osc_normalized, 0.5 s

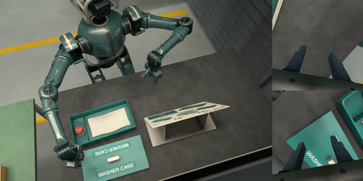R 591 -455 128, 1 0 -100, -81 59 -1, 56. L 399 132 183, 0 0 -100, -100 -4 0, 50. Base. Camera 896 -243 1201, -42 21 -88, 51 86 -3

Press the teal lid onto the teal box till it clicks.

[0.000, 0.000, 0.000, 0.000, 0.000, 0.000, -0.01, 0.000, 0.000, 0.000, 0.000, 0.000, 0.000, 0.09, -0.267, -0.393, 0.425]
